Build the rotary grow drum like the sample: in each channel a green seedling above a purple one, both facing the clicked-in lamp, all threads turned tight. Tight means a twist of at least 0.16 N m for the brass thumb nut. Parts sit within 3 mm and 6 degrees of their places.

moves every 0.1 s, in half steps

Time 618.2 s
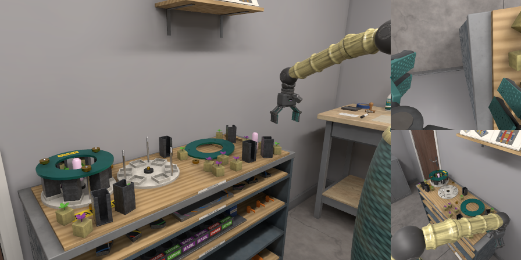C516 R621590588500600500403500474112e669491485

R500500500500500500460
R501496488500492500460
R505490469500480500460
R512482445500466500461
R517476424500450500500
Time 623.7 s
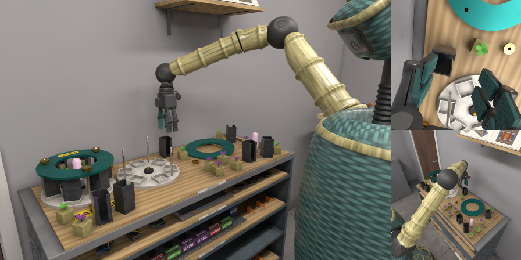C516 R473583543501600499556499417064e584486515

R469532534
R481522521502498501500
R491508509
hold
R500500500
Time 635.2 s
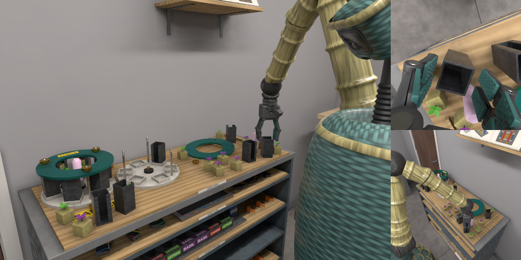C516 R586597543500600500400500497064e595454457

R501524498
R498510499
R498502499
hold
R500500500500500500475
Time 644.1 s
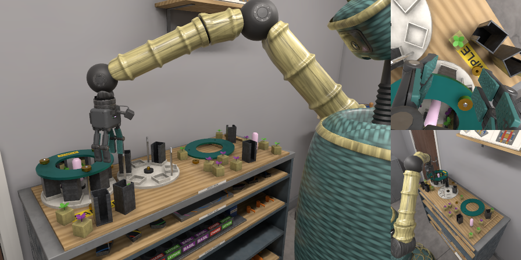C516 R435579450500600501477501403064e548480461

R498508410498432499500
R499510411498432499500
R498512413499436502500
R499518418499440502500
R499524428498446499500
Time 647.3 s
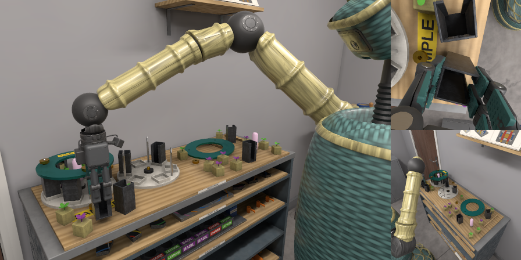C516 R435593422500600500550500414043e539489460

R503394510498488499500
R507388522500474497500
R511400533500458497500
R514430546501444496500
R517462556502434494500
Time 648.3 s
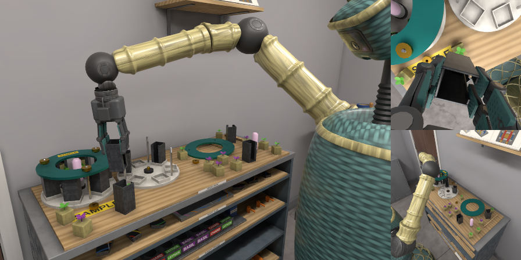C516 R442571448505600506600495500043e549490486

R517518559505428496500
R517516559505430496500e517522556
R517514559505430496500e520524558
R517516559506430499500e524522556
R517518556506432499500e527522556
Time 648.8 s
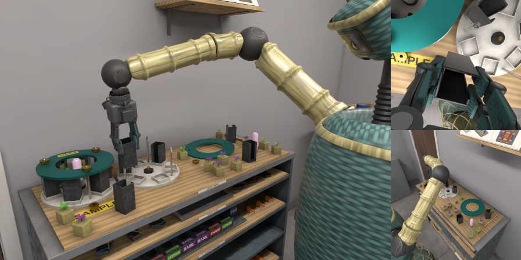C516 R446576464501599513578491562043e554496501

R516520550506436499500
R514524546504442501500
R511532540504450501500
R508536533504460501500
R507540522503472500500e508526533
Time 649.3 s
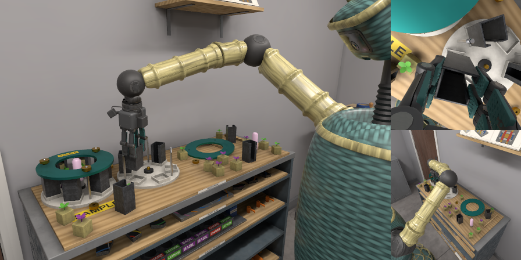C516 R449584475494598516541488590043e560502514

R504540512500482500500
R501536506500492500500
R500528503
R501516498
hold
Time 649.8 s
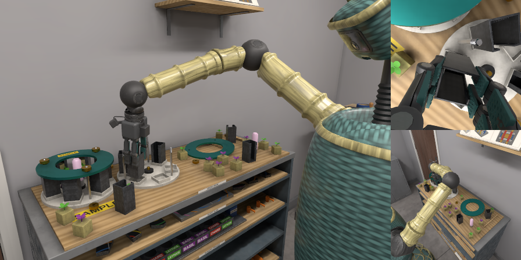C516 R450592477493598516536488592043e559506517

hold
hold
R498504499
R500510497
R501514498
R501510498
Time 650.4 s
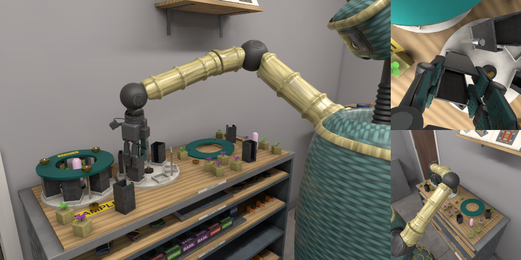C516 R450594476493598516537488592043e559506517

R503506492
R505502486
R502504494492500497500
R497508505485500494500
R495512511479500492500
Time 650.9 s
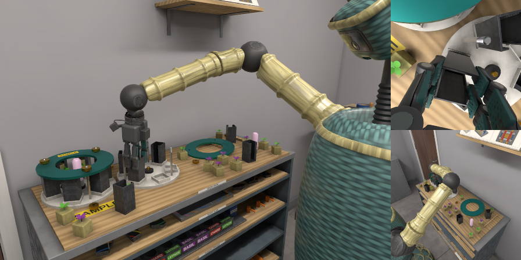C516 R450595476495599512536491593044e559508519

R495516514479500492500e497546532
R495510511486500495500e497536525
R494506508492500497500e496522512
R498502503
R499502502
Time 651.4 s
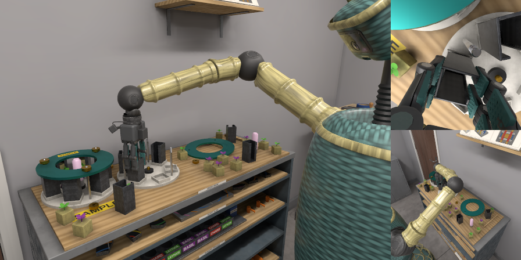C516 R449598478500600499536500593043e558516524

hold
hold
R499502502500500500511
hold
hold
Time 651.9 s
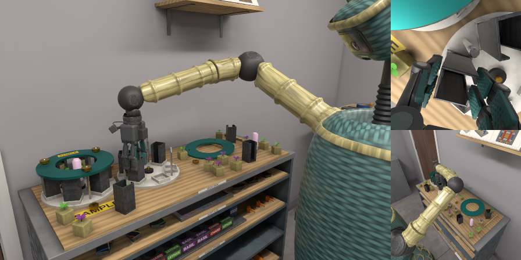C516 R449598479500600499536501593055e558517524

hold
hold
hold
R500478500
R502454501
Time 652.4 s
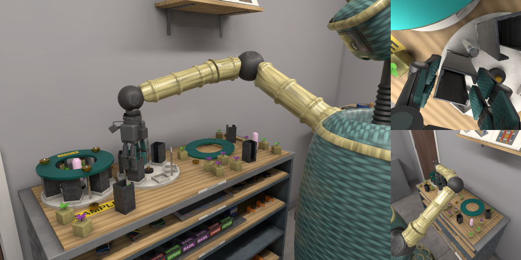C516 R449597479500600499536501593055e558516524

R510434507502506501500
R521432519502514501500
R543450543500530500500e552472520
R563474567500544497500e572480534
R573488581498552499500e582480536
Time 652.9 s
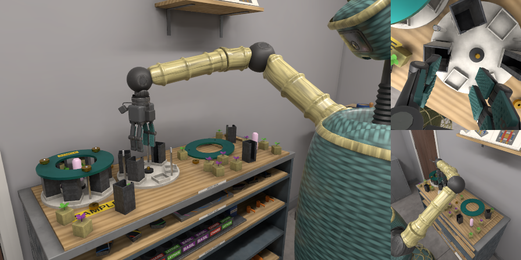C516 R455583486499600500551500586055e570508527

R572492578500552500500e585480533
R573492574501552498500e581482531
R572494575501552498500e581486528
R572494578500552500500e581488523
R573494576500552500509e581490521
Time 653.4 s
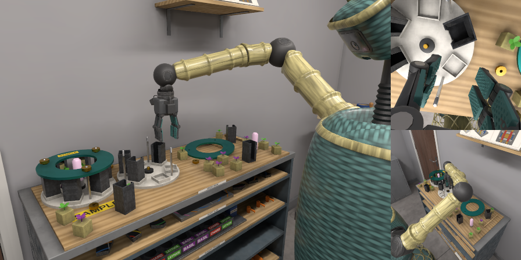C516 R477581510499600500589501546055e594503536

R572492575501552498500e581492518
R571492577501552498500
R572494575500550497500
R573494576500550497500
R572494575501552498500e575502512
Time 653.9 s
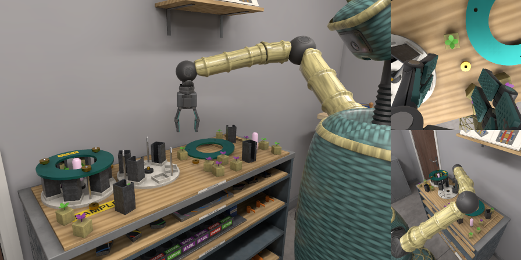C516 R497579531500600500600500499064e616502540

R572494575501552498500e575506512
R572494578501552498500e573506508
R572494578501552498500e570506505
R572492575501552498500e569506503
R572492575500552500500e565508502
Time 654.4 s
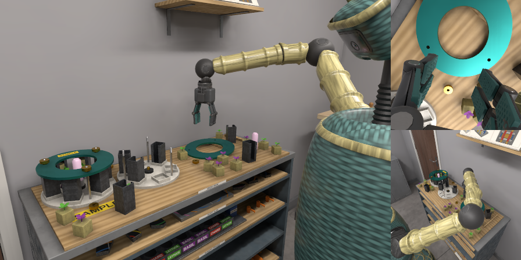C516 R515578551500600500589500455064e636504543

R571494577500552500500e563510501
R571494577501550498500e559510500
R572494575501550498500e554510499
R568496573501550498500e551510497
R567498572501550498500e546512498
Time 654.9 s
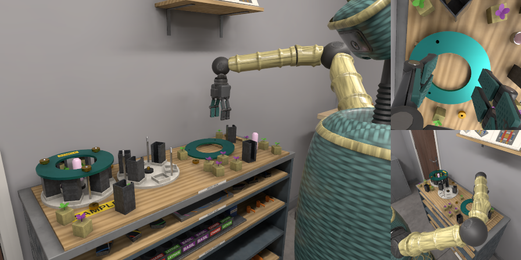C516 R536577574499600499554500416064e653507543

R565498571501548498500e543514498
R564502570501546498500e536512498
R557508565501542498500e527512500
R540526555501534498500e517516504
R523544543501524498500e506518509
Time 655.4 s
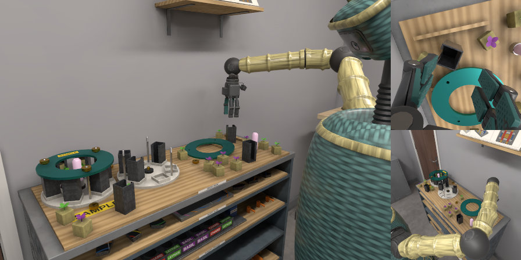C516 R552580592499600499516499401064e662512543

R509546526e497514510
R499534509e494508508
R497518500
R498506499
hold
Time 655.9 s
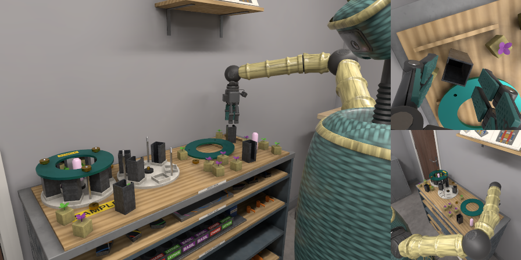C516 R553588596500600500511500401064e662514545

hold
hold
hold
R498498496
hold
hold
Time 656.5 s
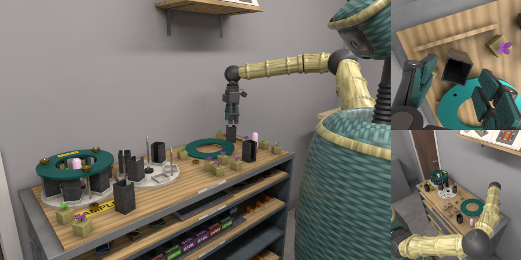C516 R553588596500600500511500401064e661514545

R498498499
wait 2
R501492498
R501484498
R498476499500502500500
R497474498
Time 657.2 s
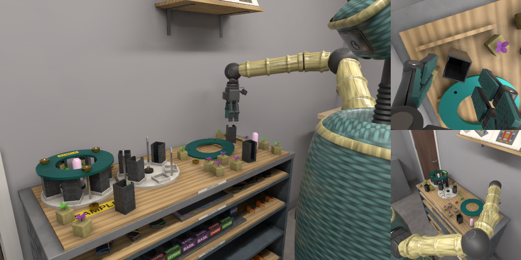C516 R553584596500600500510500401064e661513545

R498488496500502500500
R498506496
R498516496500502500500
R500520497
R500516497
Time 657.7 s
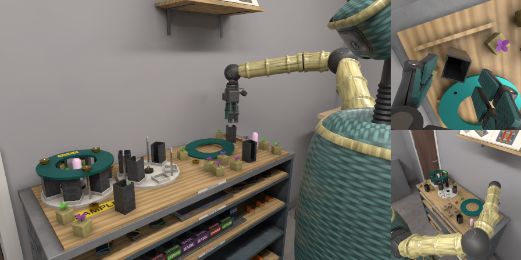C516 R553587595500600500509500400064e661513545

R500510497
R498504499
hold
hold
hold
R501514498e501512506
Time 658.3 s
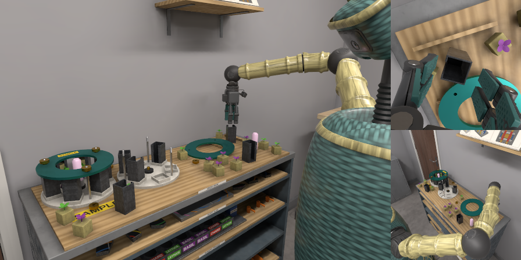C516 R553588595500600500509500400064e661513545

R500532500e501516508
R500546500e499516509
R498546499e499514509
R500538497e500514507
R500524497e499508504
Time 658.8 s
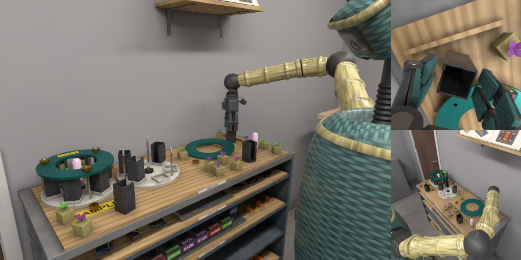C516 R553598595500600500509500400064e661517547

R501512498e500506503
hold
hold
R498498499500498500475
hold
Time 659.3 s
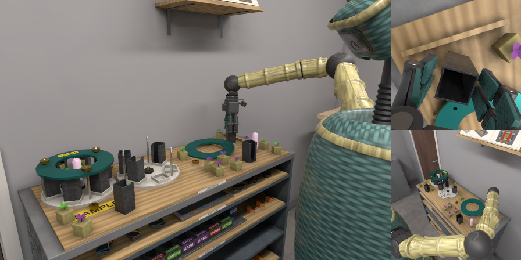C516 R553600595500600500510500400059e661518547

hold
hold
hold
R500498497503500500494
hold
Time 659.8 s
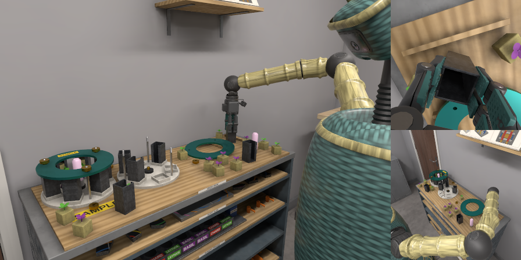C516 R553600595500600501510501401043e661518547

R500498500500500500500
hold
R500496500
R500480497
R497460493500504500500
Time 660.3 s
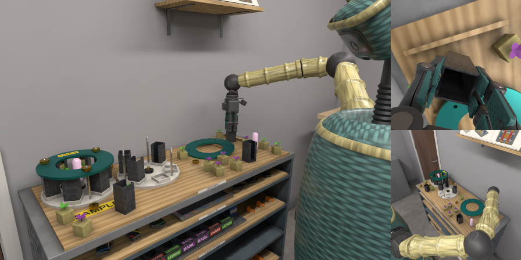C516 R553598595500600500510500400043e661517547

R488450469500516500500
R476452441502528501500e497464480
R456458424503540502500e482454477
R441464421502550501500e460444474
R432472423502554501500e445438471
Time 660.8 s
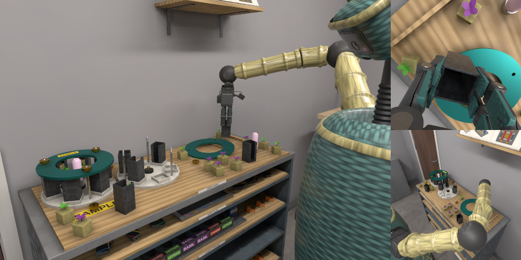C516 R542586579499600503475502403043e656506541

R428476425503554502500e437438468
R426476425503554502500e429438465
R424476427502554501500e425440461
R424480427502556501500e419440455
R426480428504556501500e417440448
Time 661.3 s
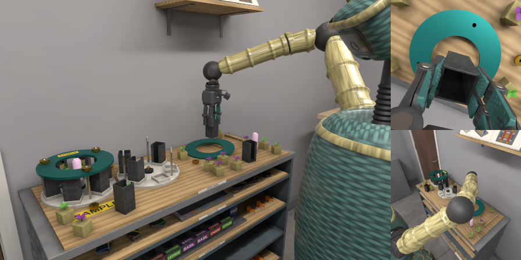C516 R522581558500600506430505429043e636489530

R427478426504554501500e414444444
R427478426503554500500e412448440
R426480428503556500500e410454436
R425480430503556500500e410458434
R426480428503554500500e409464431
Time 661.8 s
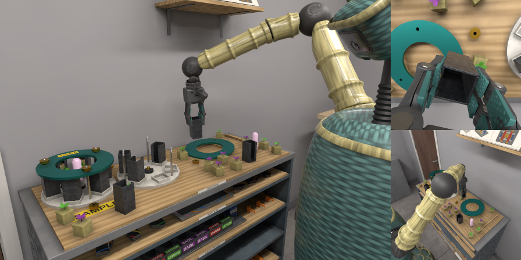C516 R502575538505600508404507474043e612475513

R427478426504554498500e412470428
R426478428504556498500e413476426
R426478428503556500500e414482424
R428480429501554498500e417488427
R428482429501554498500e418496429
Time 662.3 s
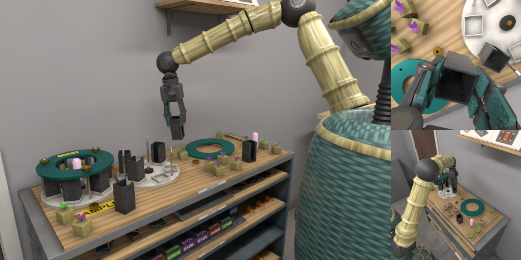C516 R482569518512599507404510526043e588469492

R426488435501552498500e417504437
R427494444502548497500e422512445
R428502456500546497500
R429510465500542497500
R433520480501534498500
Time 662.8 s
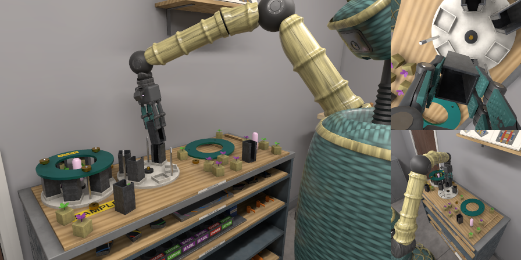C516 R462570505517599501424512564043e566473477

R438528490500528500500
R444532502500524500500
R453534511500518500500
R461536517500510500500e462538515
R467534518500506500500e467536518
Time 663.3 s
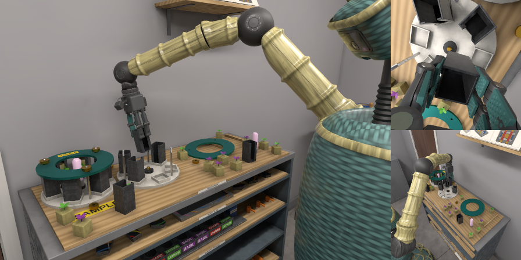C516 R449579507518598498436513576043e550484476

R473532520502506501500e472532515
R478530521
R481528521
R483526520
R484526518500500500500
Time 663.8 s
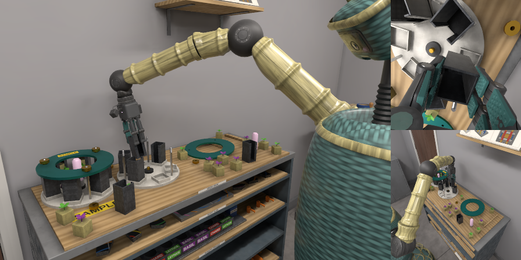C516 R443587512517598498438512577043e544492480

R484524518
R486522517
R490518515
R494510508
hold
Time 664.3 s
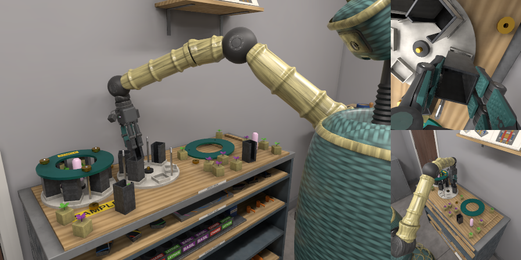C516 R440592516517598498438512577043e540498483

hold
hold
hold
R502500501
hold
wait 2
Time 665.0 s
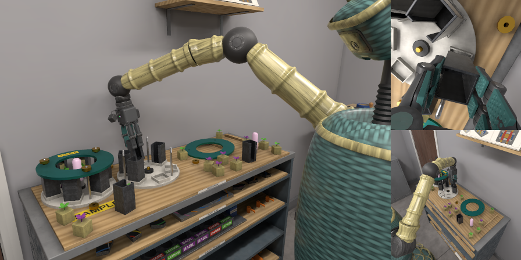C516 R440592516517598498438512577043e540498483

R502504501
R503508502
R502510501
R498510499
R493506500
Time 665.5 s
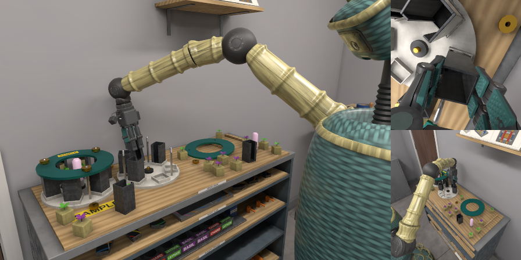C516 R440594516517598498438512577043e539498483

R489504502
R496506502500502507500
R506510499501502516500
R511510498504500522500
R515512496504500522500
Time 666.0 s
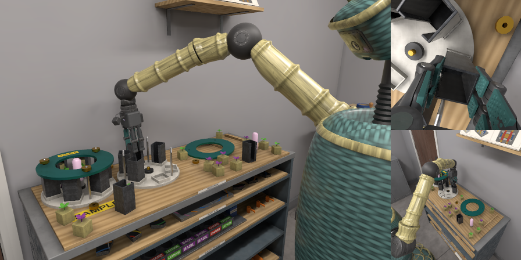C516 R441596516506600499437505578044e543494484

R514510498501500516500
R510506500501500508500
R506502499
R501502498500500500500
hold
hold
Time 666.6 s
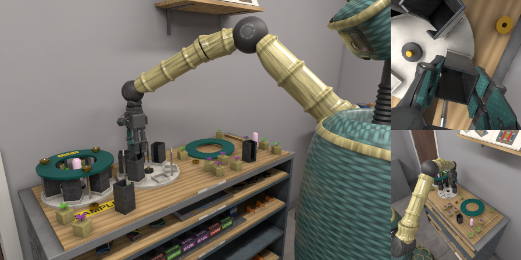C516 R443597516500600500437500578043e548490484

R501502498500500500511
Re501502508
hold
hold
hold
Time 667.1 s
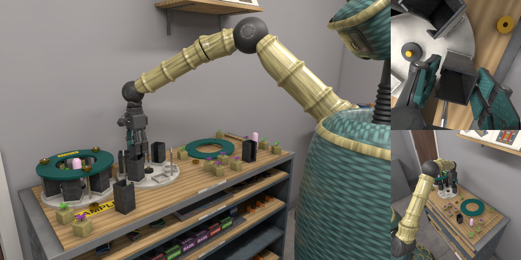C516 R443598516500600500437500578055e549490485

hold
hold
R500478500
R500454497500498500500
R501430488500492500500
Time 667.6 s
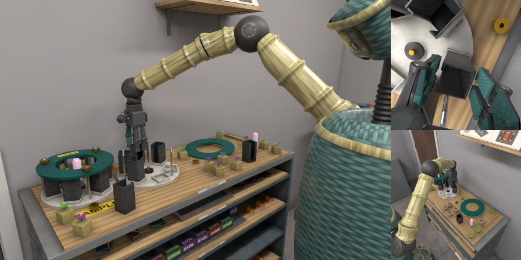C516 R443593516500600500437500577055e550488484

R503424475500484500500
R503438448500466500500
R504460422501448498500e523476489
R505478410501440498500
R505490410498440499500
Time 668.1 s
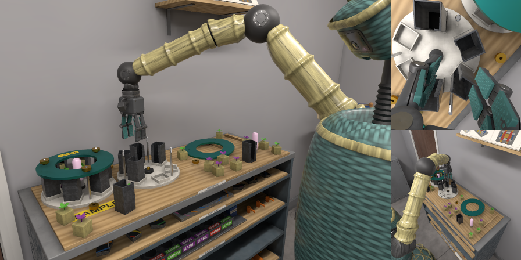C516 R444579500500600501413500550055e556481480

R504496407498440499500
R505500406498438499500e510492497
R505502406500438500500e508496503
R505504410499440502509
R505506410497440500500
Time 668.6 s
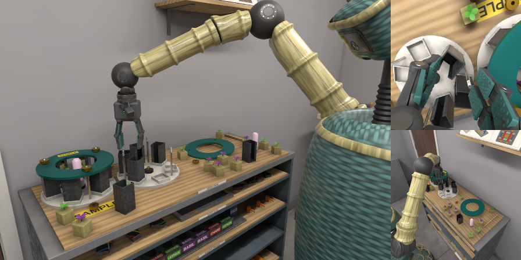C516 R446579475500600501400500494055e559478479

R504506412498442499500
R504508412498442499500
R504510415500444500500e490508500
R505512417500446500500
R503512419498446499500
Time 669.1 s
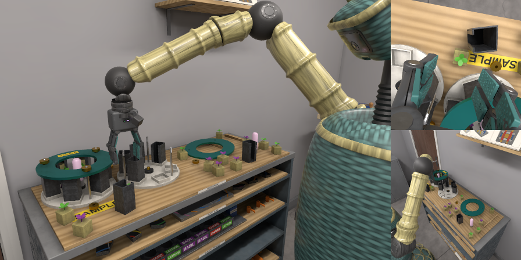C516 R447581452500600501418500443064e557480477

R504516422498450499500
R504520432497456500500
R502524455499470502500e484514506
R502526480500484500500
R500516493
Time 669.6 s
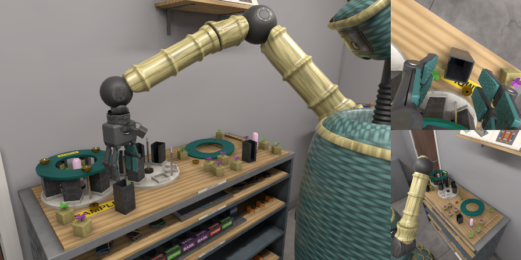C516 R448587437500600500442500418064e552483477

R500504497
hold
hold
R498516499
R497532498
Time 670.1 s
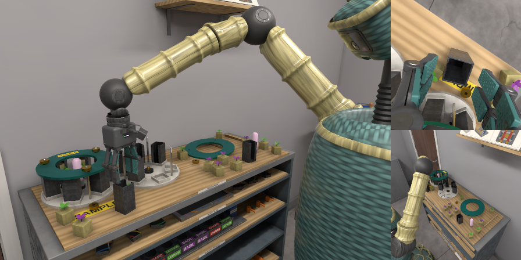C516 R448589436500600500442500418064e551483477

R497546498
R498548499
R501540498
R501526498e491512509
R500512500e496508509
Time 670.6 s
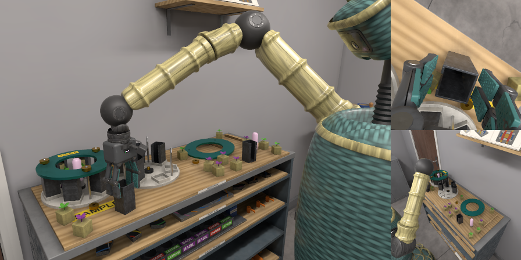C516 R447600436500600500442500418064e547487476

Re499502504
hold
R501500498500500500475
hold
hold
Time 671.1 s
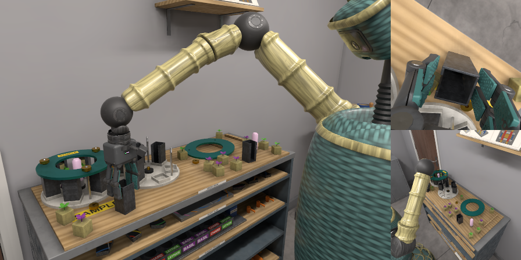C516 R447600436500600500442500418050e547487477

R500498500
hold
hold
R500500500500500500494
hold
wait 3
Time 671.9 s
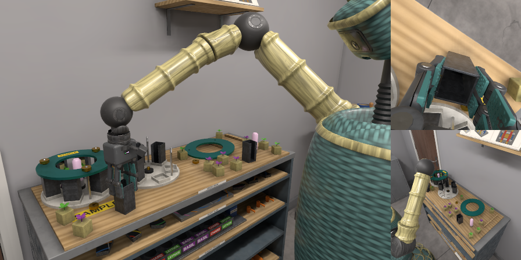C516 R447600436500600500442500418043e547487477

R501478498
R501456498
R500438500
R502430504500496500500
R511432523500480497500
